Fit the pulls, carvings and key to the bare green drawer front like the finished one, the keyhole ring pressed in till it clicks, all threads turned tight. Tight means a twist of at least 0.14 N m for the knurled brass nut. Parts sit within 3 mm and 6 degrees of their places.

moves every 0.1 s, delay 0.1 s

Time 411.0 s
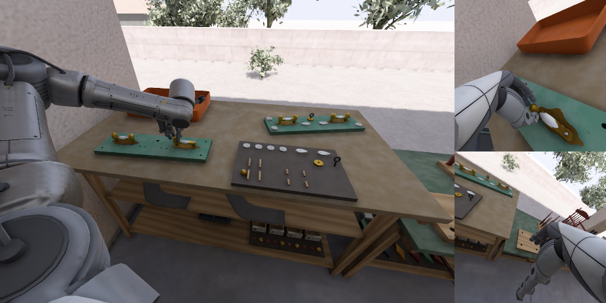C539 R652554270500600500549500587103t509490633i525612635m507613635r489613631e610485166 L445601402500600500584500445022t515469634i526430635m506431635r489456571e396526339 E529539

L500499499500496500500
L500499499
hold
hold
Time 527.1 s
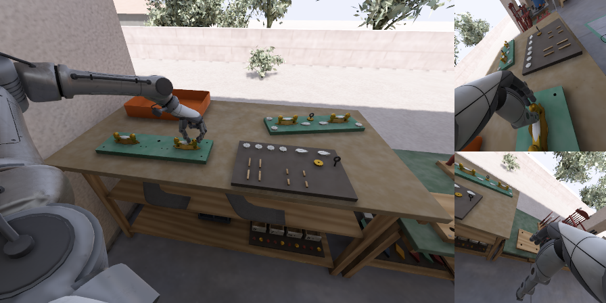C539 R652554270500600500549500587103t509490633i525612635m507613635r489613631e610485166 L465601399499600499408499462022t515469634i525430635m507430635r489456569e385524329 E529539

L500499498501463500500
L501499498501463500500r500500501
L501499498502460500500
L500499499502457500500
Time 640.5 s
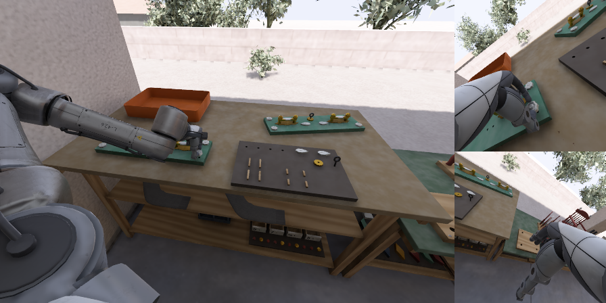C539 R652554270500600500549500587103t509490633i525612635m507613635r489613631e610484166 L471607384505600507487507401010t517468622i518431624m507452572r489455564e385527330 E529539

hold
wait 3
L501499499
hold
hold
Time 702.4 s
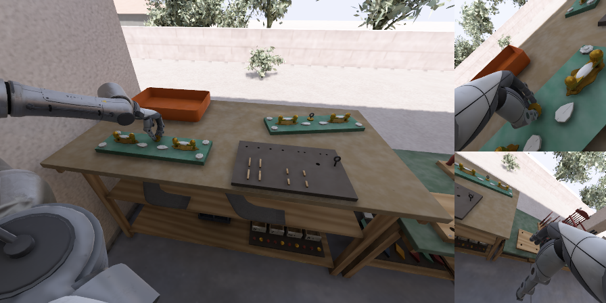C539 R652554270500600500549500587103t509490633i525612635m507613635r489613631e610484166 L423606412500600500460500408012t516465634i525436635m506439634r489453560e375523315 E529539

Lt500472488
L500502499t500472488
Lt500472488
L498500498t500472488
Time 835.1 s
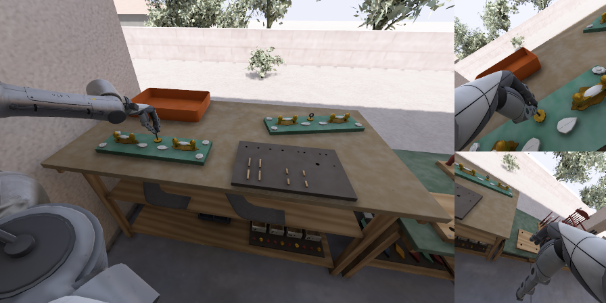C539 R652554270500600500549500587103t509490633i525612635m507613635r489613631e610484167 L422599412516599503475507403000t518456633i525441635m507443635r489453560e372522310 E529539

Lt494484494
Lt494484494
Lt493484494
Lt493484494
L499505499t493484494
L499503499t493484494
L499501499t493484494
L499499499t493484494
L500498499t493483493
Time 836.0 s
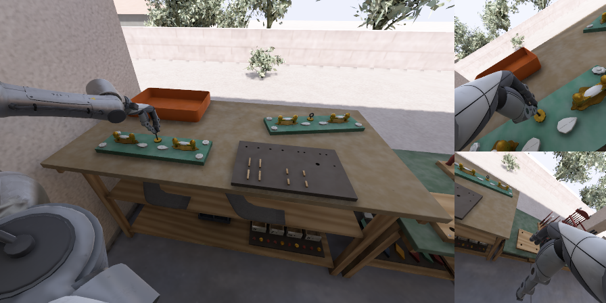C539 R652554270500600500549500587103t509490633i525612635m507613635r489613631e610484167 L422598412516599503476507403000t518456633i525442635m507444635r489453560e372522310 E529539

L500497499t494483493i499509496
L500496499t495488496i499506498m500507497
L500495499t495488496i499505498
L502496499t495488496
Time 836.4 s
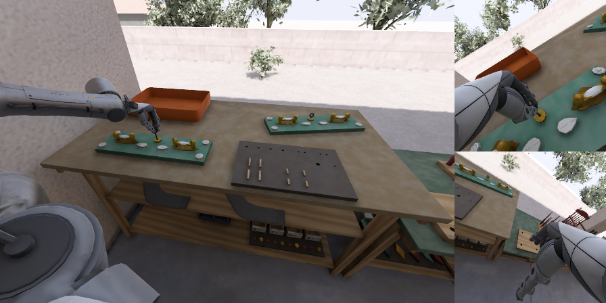C539 R652554270500600500549500587103t509490633i525612635m507613635r489613631e610484166 L422598412516599503476507403000t517457634i526442635m507443636r489453560e372522309 E529539

L503498499t495488495
L504499499t495487495
L504499500t495488496
L503499500t495488496
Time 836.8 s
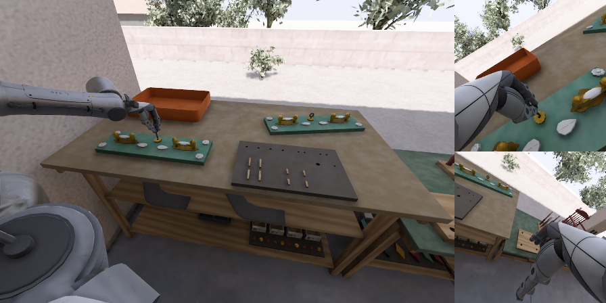C539 R652554270500600500549500587103t509490633i525612635m507613635r489613631e610484167 L423597412516599503475507403000t517457634i526442635m508443636r489453560e372522310 E529539

Lt495488496
Lt495487495
Lt495487495
Lt495488495
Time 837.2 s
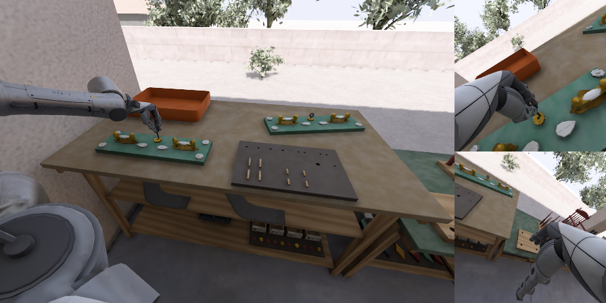C539 R652554270500600500549500587103t509490633i525612635m507613635r489613631e610484166 L424597412516599503476507403000t517457634i526442635m508443636r489453560e372522310 E529539

Lt495488496
L500500499t495488496
Lt495488496
L500500499t495488496
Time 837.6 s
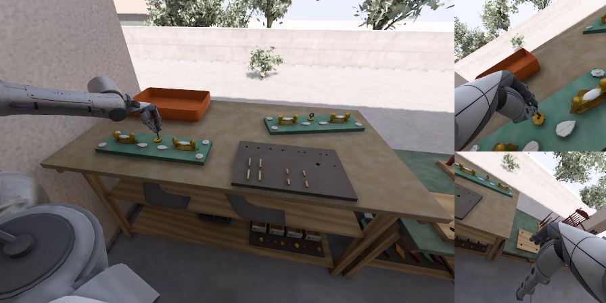C539 R652554270500600500549500587103t509490633i525612635m507613635r489613631e610484167 L424598412516599503476507403000t517457634i526442635m508443636r489453560e372522310 E529539

L500500499t495488496
L500501499t495488495m499508496
Lt495488495
L500500498t495488495
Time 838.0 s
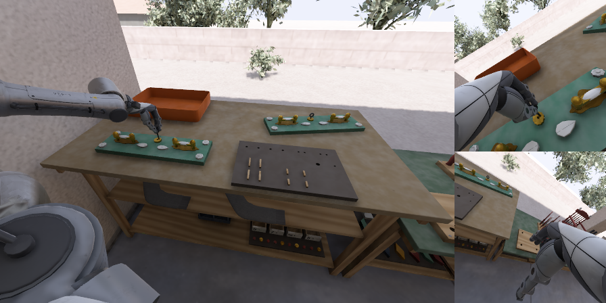C539 R652554270500600500549500587103t509490633i525612635m507613635r489613631e610484167 L424598412516599503476507403000t517457634i526442635m508444636r489453560e372522310 E529539

L501500498t495488496
L500500499t495488496
L500501499t495488496
Lt496485495i499506498m498509495
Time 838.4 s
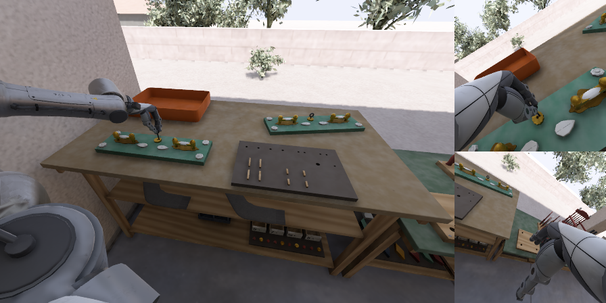C539 R652554270500600500549500587103t509490633i525612635m507613635r489613631e610484167 L424598412516599503476507403000t517457634i526442635m508444636r489453560e372522311 E529539

L500502499t496483494i499507498
L500499500t496482493i498508497m498510494
Lt496482493
Lt496483493
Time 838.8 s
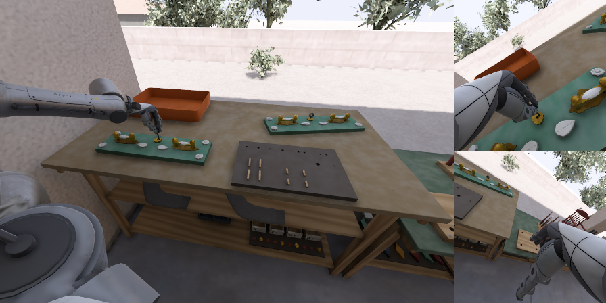C539 R652554270500600500549500587103t509490633i525612635m507613635r489613631e610484167 L424598412516599503476507403000t517456634i526442635m505444635r489453560e372522311 E529539

Lt496483493i498509496m501509495
Lt496483493
Lt495483493
Lt495489496i499505498m499507496
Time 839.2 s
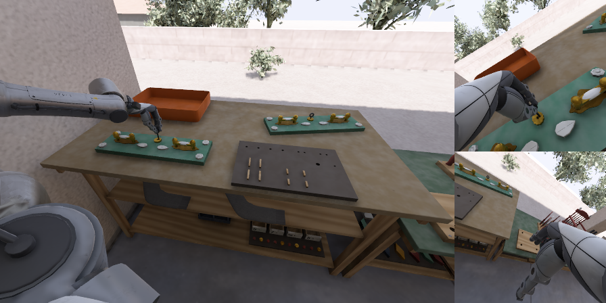C539 R652554270500600500549500587103t509490633i525612635m507613635r489613631e610484167 L424598412516599503476507403000t517456634i526442635m507444635r489453560e372522311 E529539

L500498499t495489496
Lt495488496
L501497499t495488496
Lt495488496
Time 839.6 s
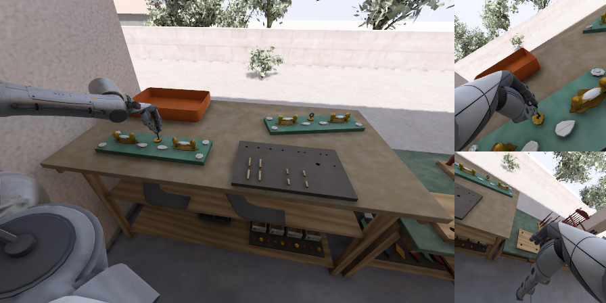C539 R652554270500600500549500587103t509490633i525612635m507613635r489613631e610484166 L424598412516599503476506403000t517457634i526442635m507444635r489453560e372522310 E529539

Lt495488496m499507497
Lt495488496
Lt495488496
Lt495488495
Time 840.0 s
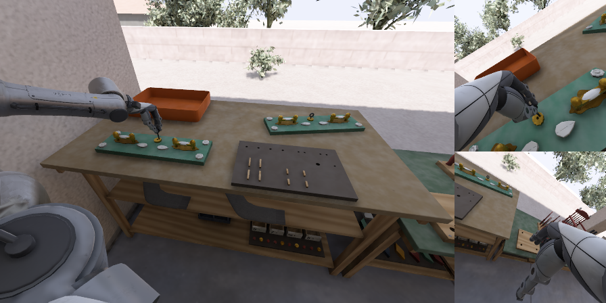C539 R652554270500600500549500587103t509490633i525612635m507613635r489613631e610484167 L424598412516599503476507403000t517457634i526441635m506443636r489453560e372522310 E529539

Lt495488495
Lt495488495
L499499499t495488496
L497498499t495488496
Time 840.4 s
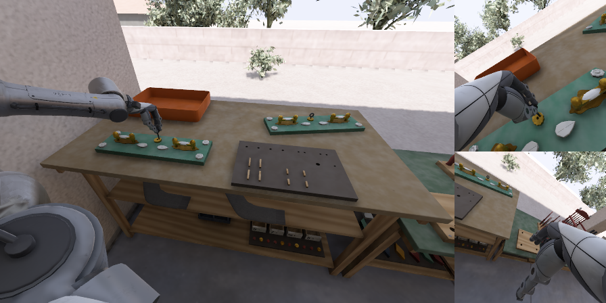C539 R652554270500600500549500587103t509490633i525612635m507613635r489613631e610484167 L424598412516599503476507403000t517457634i526441635m506443636r489453560e372522310 E529539

L495498499t495488496
L495498500t495488496
L497499500t495488496
L499500499t495488495
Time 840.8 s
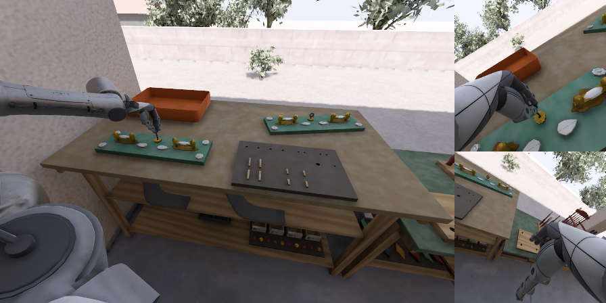C539 R652554270500600500549500587103t509490633i525612635m507613635r489613631e610484167 L422598412516599503476507403000t517457634i526441635m506444636r489453560e372522310 E529539

Lt495488495
Lt495488495m500507496
Lt495488496
Lt495488496
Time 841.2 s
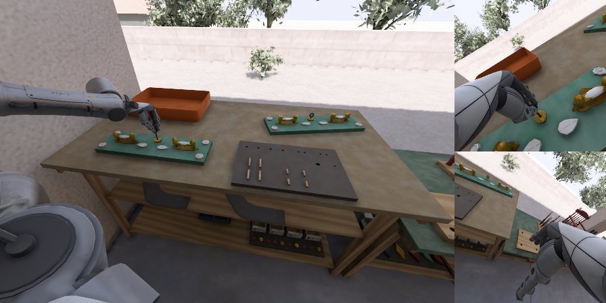C539 R652554270500600500549500587103t509490633i525612635m507613635r489613631e610484167 L422598412516599503476507403000t517457634i526441635m506444635r489453560e372522310 E529539

Lt495488496
L500499499t495488496
L500500499t495488496
Lt495488496
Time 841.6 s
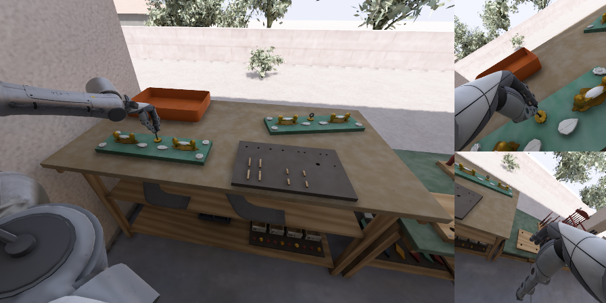C539 R652554270500600500549500587103t509490633i525612635m507613635r489613631e610484167 L422598412516599503476507403000t517457634i526442635m506444635r489453560e372522310 E529539

L500500499t495488496
L500500499t495488496
L500500499t495488496
L500500499t495488496
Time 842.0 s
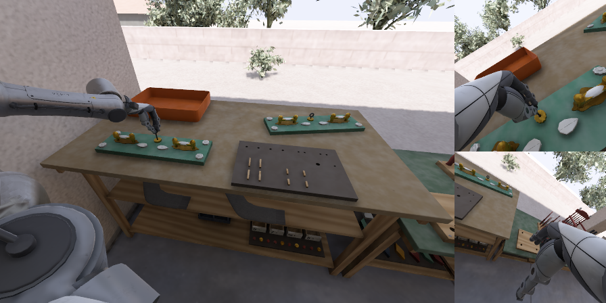C539 R652554270500600500549500587103t509490633i525612635m507613635r489613631e610484167 L422599412516599503476507403000t517457634i526441635m506444635r489453560e372522310 E529539

L500501499t495488496
L500502499t495488496
L500503499t495486494i498507497m500508496
L500504499t495484493i498508497m499509495
L500499499t496482493i498509497m499510495
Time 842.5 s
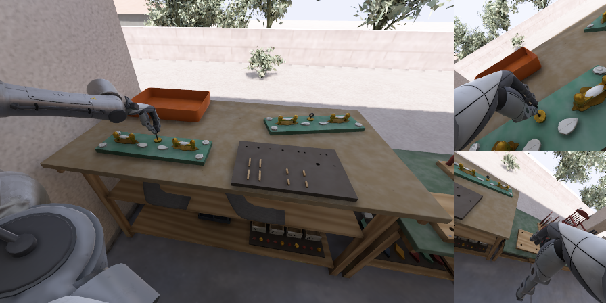C539 R652554270500600500549500587103t509490633i525612635m507613635r489613631e610484167 L422599412516599503475507403000t518456634i526441635m507443635r489453560e372522311 E529539

Lt496483493i498509496
Lt495483493
Lt495483493
Lt495483493
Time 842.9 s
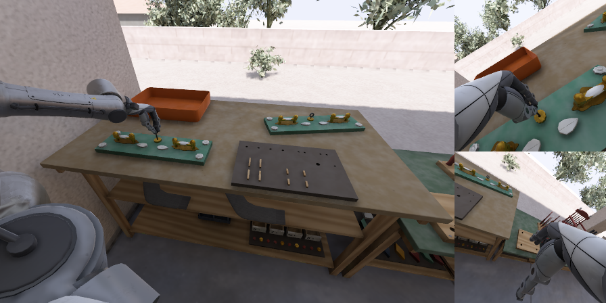C539 R652554270500600500549500587103t509490633i525612635m507613635r489613631e610484166 L422599412516599503476507403000t518456634i525442635m507444635r489453560e372522310 E529539

Lt495483493
Lt495485494i498508497m499509495
L500499498500500499500t495489496i499506498m500507496
L501501497t495489496
L501502497t495488496
